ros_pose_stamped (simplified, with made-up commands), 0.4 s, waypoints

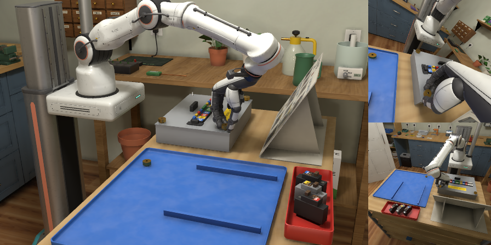R 632 -157 96, -2 -1 -100, -81 59 1, 16, tips 21 46 176, 33 84 178, 8 83 178, -15 61 79, -31 60 72. Base. Camera 950 -1407 599, -32 87 -36, 94 34 -2
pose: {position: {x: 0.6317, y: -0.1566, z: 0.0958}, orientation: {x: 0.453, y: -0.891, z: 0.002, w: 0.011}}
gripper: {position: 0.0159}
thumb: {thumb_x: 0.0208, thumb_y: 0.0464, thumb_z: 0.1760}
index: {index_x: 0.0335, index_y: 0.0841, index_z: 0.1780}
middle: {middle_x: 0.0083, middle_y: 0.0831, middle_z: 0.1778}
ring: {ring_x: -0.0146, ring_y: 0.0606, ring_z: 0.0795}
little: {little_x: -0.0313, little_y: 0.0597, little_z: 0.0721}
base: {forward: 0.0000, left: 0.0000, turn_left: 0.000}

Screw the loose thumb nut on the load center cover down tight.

pose: {position: {x: 0.6323, y: -0.1577, z: 0.0959}, orientation: {x: 0.462, y: -0.887, z: -0.001, w: 0.004}}
gripper: {position: 0.0188}
thumb: {thumb_x: 0.0204, thumb_y: 0.0446, thumb_z: 0.1764}
index: {index_x: 0.0335, index_y: 0.0851, index_z: 0.1780}
middle: {middle_x: 0.0083, middle_y: 0.0845, middle_z: 0.1777}
ring: {ring_x: -0.0149, ring_y: 0.0611, ring_z: 0.0792}
little: {little_x: -0.0306, little_y: 0.0597, little_z: 0.0722}
